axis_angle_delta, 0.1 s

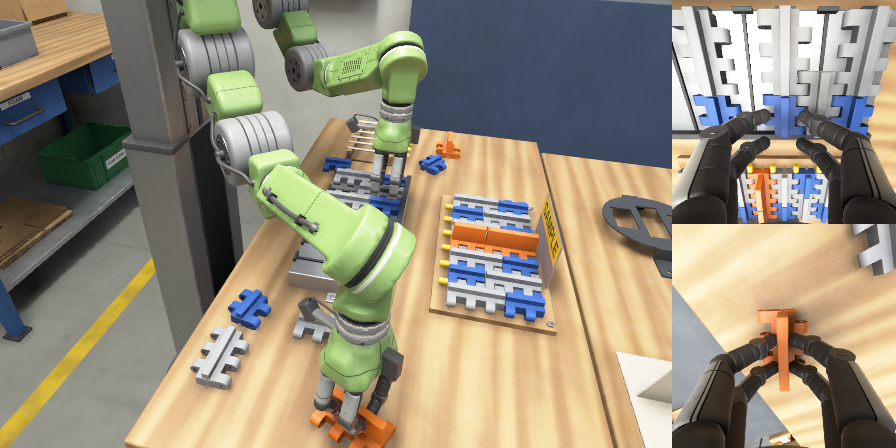R 393 -540 896, 0 0 -100, 44 90 0, 10, tips 19 -13 147, 18 12 147, -18 12 147, -18 -13 147. L 363 -64 945, -1 0 -100, 3 100 -1, 30, tips 19 23 147, 18 -23 147, -18 -24 147, -18 23 146. Base. Camera 437 -896 1434, -17 80 -58, 97 23 3

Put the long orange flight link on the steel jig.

right position: 0.0 0.0 -0.1; gripper: 0.0; thumb: 0.0 1.1 -0.5; index: 0.0 -1.5 -0.7; middle: 0.0 -1.6 -0.7; ring: 0.0 1.5 -0.7
left position: 0.0 0.0 0.0; gripper: 3.2; thumb: 0.0 0.0 0.0; index: 0.0 -0.1 0.0; middle: 0.0 0.0 0.0; ring: 0.0 0.0 0.0
base: 0.0 0.0 0.0
